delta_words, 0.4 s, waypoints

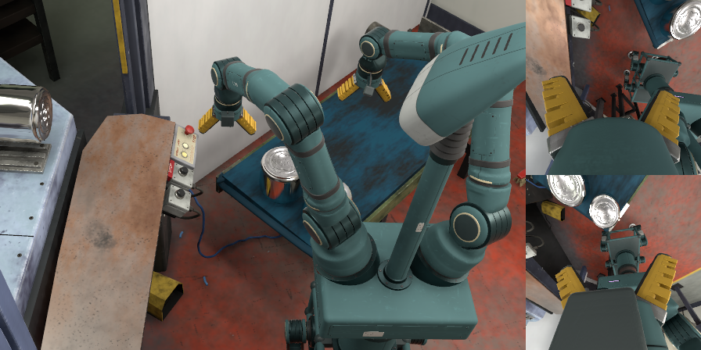R 359 1248 1356, 0 100 0, 100 0 2, 87. L -18 1230 1190, 0 100 0, 100 0 2, 87. Camera 1812, 5 76 65, 100 -6 0

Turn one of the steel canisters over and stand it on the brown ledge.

R right 1 down 64 open 1 L down 64 open 1
